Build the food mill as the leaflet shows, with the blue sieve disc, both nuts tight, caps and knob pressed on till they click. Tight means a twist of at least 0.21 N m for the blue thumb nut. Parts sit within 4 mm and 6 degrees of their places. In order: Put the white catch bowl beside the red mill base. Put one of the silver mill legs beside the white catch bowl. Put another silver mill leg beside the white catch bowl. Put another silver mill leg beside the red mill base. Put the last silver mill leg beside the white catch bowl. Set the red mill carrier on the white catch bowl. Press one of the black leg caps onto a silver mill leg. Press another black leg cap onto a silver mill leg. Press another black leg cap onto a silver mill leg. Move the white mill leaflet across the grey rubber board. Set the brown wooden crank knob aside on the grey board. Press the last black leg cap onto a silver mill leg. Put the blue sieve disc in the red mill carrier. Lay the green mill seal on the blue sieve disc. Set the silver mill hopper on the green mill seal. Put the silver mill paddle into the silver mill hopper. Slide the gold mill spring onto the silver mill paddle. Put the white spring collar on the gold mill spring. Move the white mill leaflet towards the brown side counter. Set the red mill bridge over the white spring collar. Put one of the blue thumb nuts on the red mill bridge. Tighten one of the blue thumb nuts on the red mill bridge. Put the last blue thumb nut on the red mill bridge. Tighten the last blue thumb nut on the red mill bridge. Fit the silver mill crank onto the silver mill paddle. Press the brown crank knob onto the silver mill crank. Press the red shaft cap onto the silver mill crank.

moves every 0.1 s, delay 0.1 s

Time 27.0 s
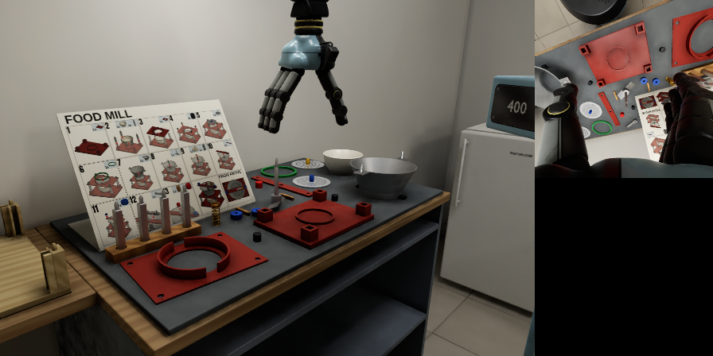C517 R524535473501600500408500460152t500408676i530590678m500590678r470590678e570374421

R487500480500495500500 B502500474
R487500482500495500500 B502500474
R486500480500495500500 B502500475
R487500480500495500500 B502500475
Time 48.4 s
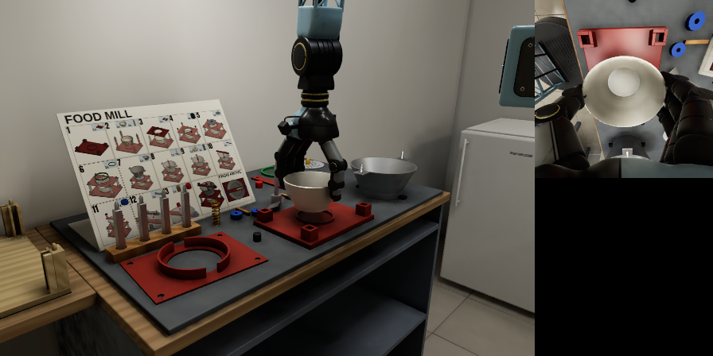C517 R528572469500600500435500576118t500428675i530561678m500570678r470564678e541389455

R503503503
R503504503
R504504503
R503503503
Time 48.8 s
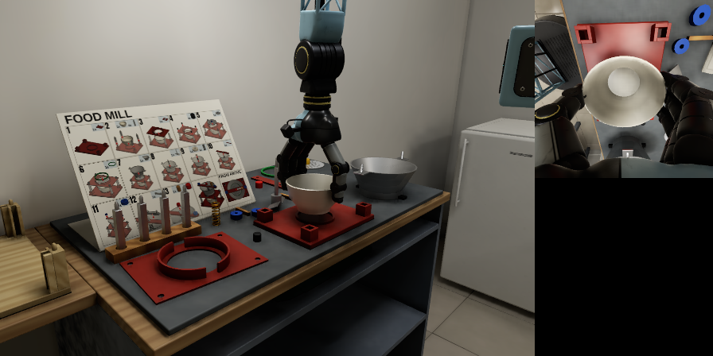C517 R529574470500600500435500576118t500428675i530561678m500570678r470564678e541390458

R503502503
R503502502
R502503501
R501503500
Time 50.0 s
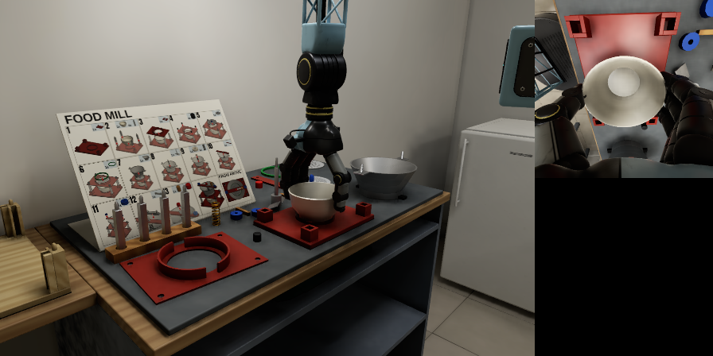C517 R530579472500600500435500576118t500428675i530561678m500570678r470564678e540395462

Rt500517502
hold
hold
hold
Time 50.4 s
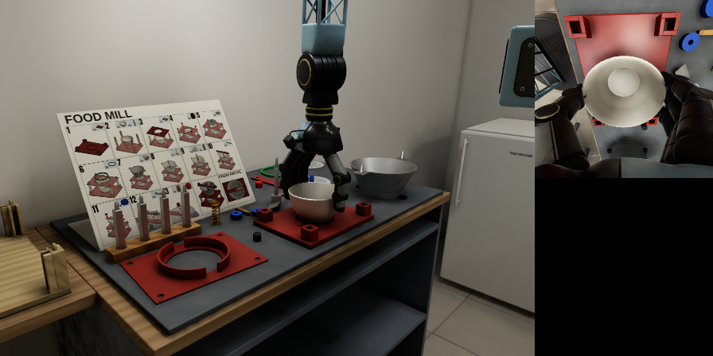C517 R530579472500600500435500576118t500428675i530561678m500570678r470564678e541395462

hold
Rt500515502i500494500m500491501r500490501
Rt500511503i500497501m500493502r500497501
Rt500502504i500518500m500502502r500517500
R500500500t500486502i500541494m500510502r500534496
Rt500479499i500552484m500512501r500549485
R500501501t500483499i500544480m500516499r500538484
Rt500492499i500524485m500511498
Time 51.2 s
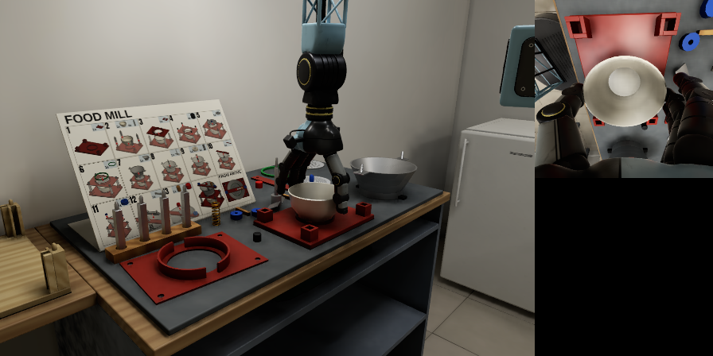C517 R530579472500600500435500576145t500413677i530606670m500582680r470605671e541395462

Rt500497500i500512491r500512491
Rt500498499r500509493
Rt500499499m500499500
R500496500t500504499m500496500
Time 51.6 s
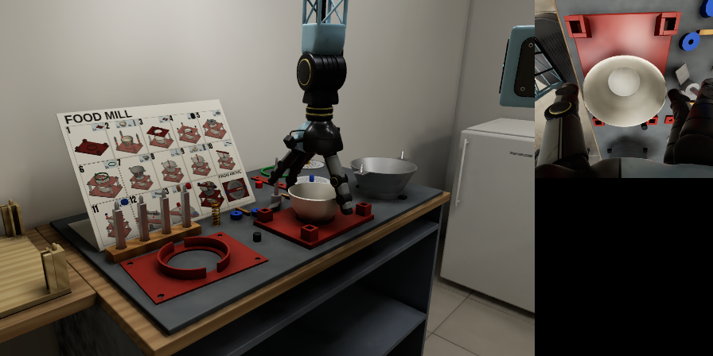C517 R530579472500600500435500576152t500408676i530625657m500590678r470623659e541395462

R500490500t500507500m500493500
R500485500t500509500m500491500
R500483500t500510500m500490500
R499479499500499500500t500510500m500489500
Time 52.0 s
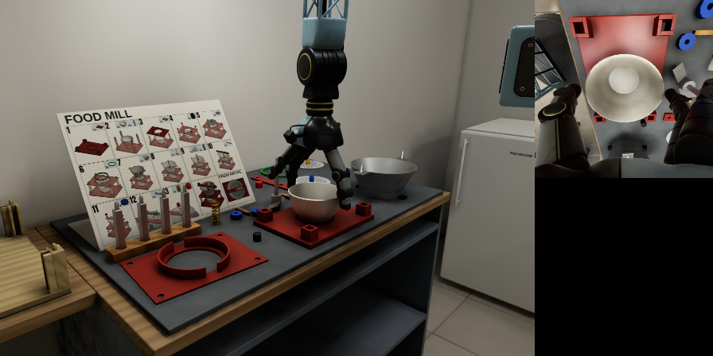C517 R530574472500600500435500576142t500416677i530625657m500581678r470625657e543390459

R498475499500498500500t500508499m500489499
R495471499500494500500t500507499m500489499
R492469498500489500500t500506500m500490500
R487471497500484500500t500506500m500490500
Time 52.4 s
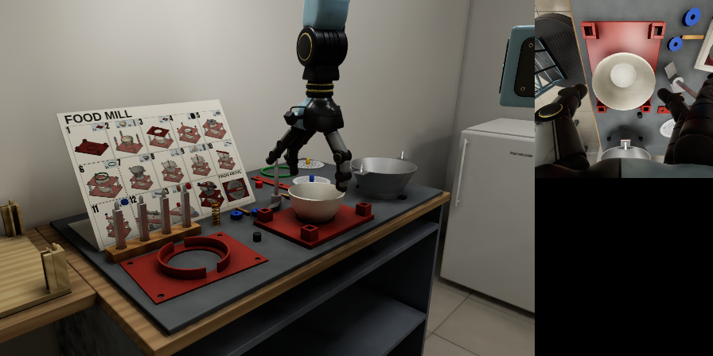C517 R529565471499600500432500573120t500425676i530625657m500568678r470625657e546383452

R483476496500479500500t500507500m500489501
R480483495500475500500t500509499m500488500
R479491495500474500500t500509500m500488500
R480497495500475500500t500509500m500489500
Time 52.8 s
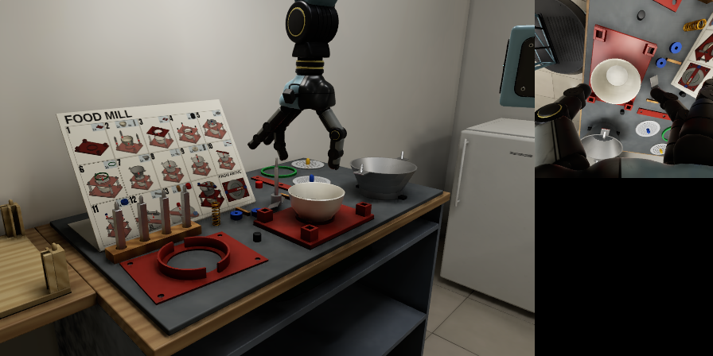C517 R522554469499600500411499545097t500434676i530625657m500554678r470625657e549375443

R480500495500475500500t500509500m500489500
R479501495500474500500t500509500m500489500
R480501495500475500500t500509500m500488500
R480502495500475501500t500509500m500488500
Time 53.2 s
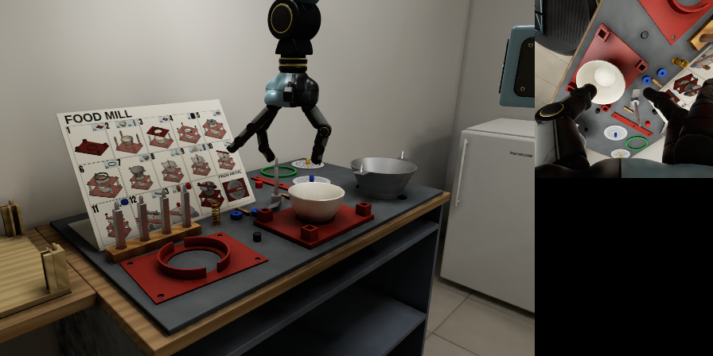C517 R513554467499600499400499507074t500443676i530625657m500541678r470625657e547377444

R480502495500475501500t500510500m500488500
R480502495500475501500t500511500m500495500
R480503495500475501500t500512500m500495500
R480503495500475501500t500512500
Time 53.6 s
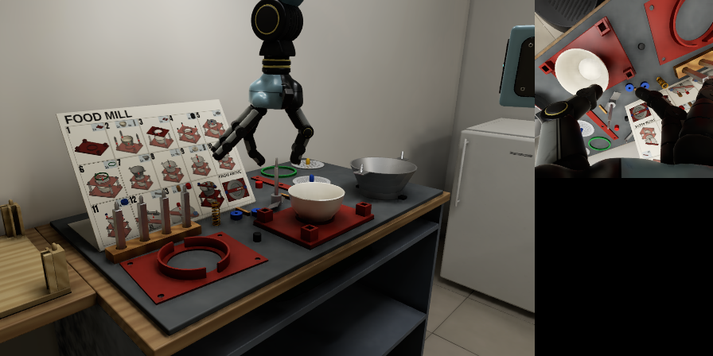C517 R504554464499600499405498469052t500454676i530625657m500529678r470625657e545379446

R480502495500475501500t500512500
R480502495500475501500t500512500
R480502495500475500500t500503499i500499501m500493498r500499501
R480502496499475500500t500501500i500499500m500499500r500500499
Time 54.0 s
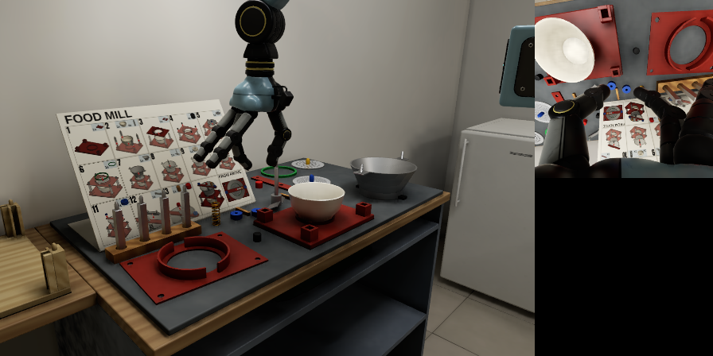C517 R495556462498600498424497436036t500467676i530625657m500527678r470625657e544382449

R481503495499475500500t500503500m500501500r500500499e496509509
R481503495500475501500t500506499m500496499r500499500
R479502494500475501500t500501500i500503497m500502500r500501499
R480502495499475500500t500502500r500501500
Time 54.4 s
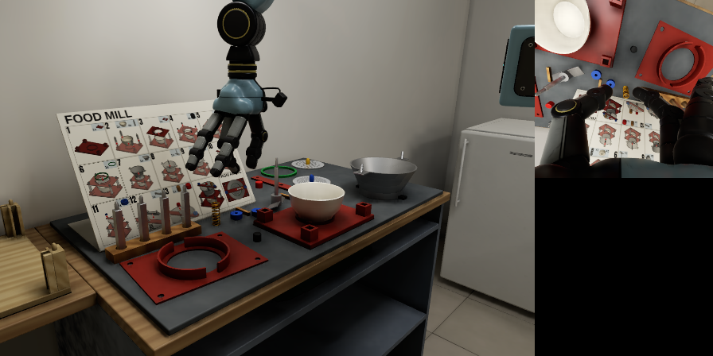C517 R487557460499600497454497411030t500470676i530619662m500523677r470624657e542386453

R480502496499475500500i500503497
R480502496499474501500
R480503494500474501500
R480503495500475501500i500503497
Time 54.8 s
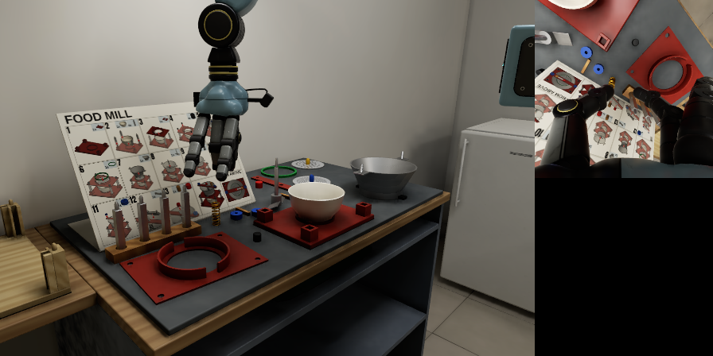C517 R478557457500600496491496400032t500471676i530618663m500526678r470625657e540392458

R480503495499475500500i500503497
R480502495499475500500i500504497
R480502495500475500500i500505496
R480502495500476500500
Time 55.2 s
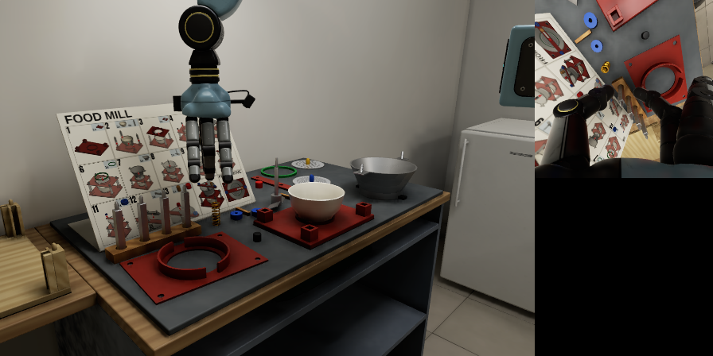C517 R469559455502600495530495405032t500471676i530617664m500526678r470625657e538399463

R481503495500477500500i500505496
R483503496500479500500i500505496
R485503496500481500500
R488503496499485500500
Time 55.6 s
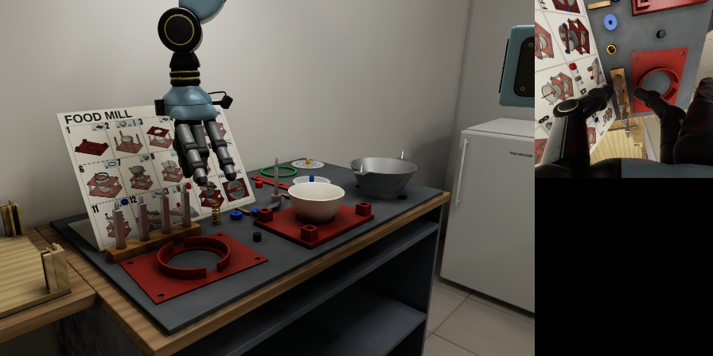C517 R462560453504600496557494418032t500471676i530622659m500526678r470625657e535404465

R492504498500489500500i500502498
R495503499500494501500
hold
R500501500i500503497
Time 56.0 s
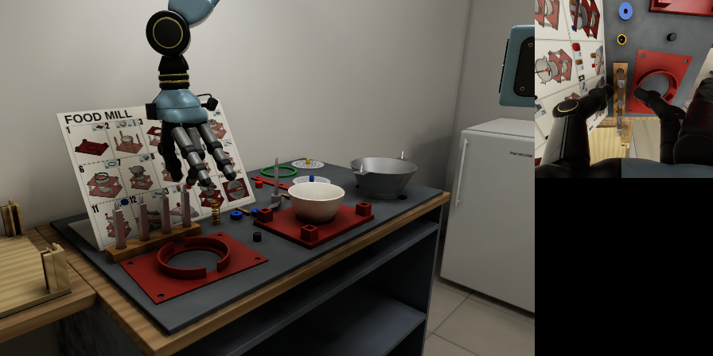C517 R458561452505600496571494430032t500471676i530623659m500526678r470625657e533408466

hold
R500500500
hold
hold
hold
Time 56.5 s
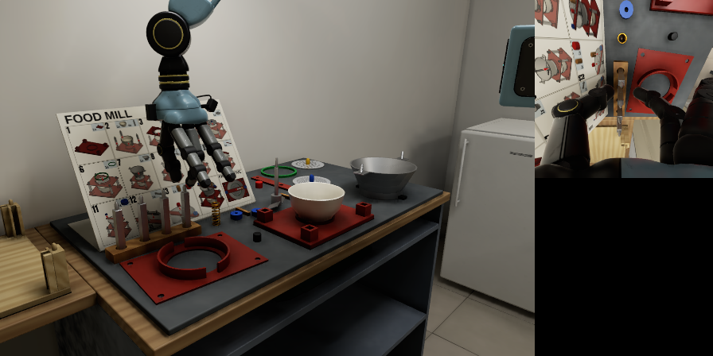C517 R458561452504600496571494429032t500471676i530622659m500526678r470625657e533408466

R500507502t500502500i500502498m500499500
R500515504t500501500m500500501
R500520505t500505498i500501499m500493498r500499501
R499520503t500501500i500503497m500499500r500500499
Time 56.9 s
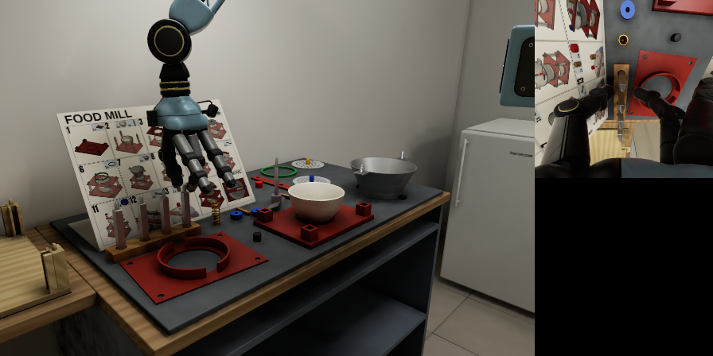C517 R458567453505600496571494429029t500473676i530621660m500525678r470625657e532412467

R500518501t500502500m500497500
R501514501t500505499i500502498m500492498r500499501
R501508500t500500501i500504497m500500501r500503498
R500502500t500502499m500497499
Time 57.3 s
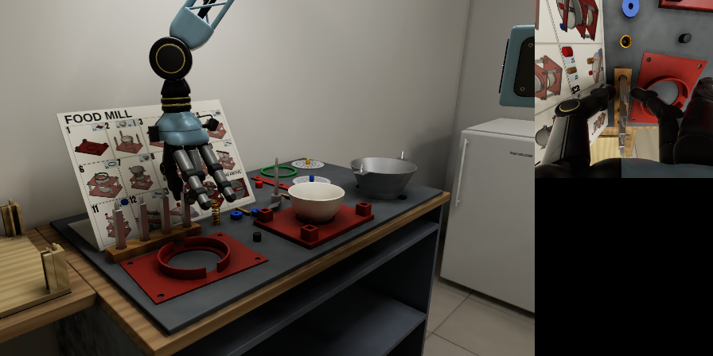C517 R458573454505600496570494429020t500476675i530620661m500520677r470621660e530416468

Rt500499501m500503502
Rm500502501
Rt500500501m500500501
Rt500504500m500496500
Rt500505500m500495500
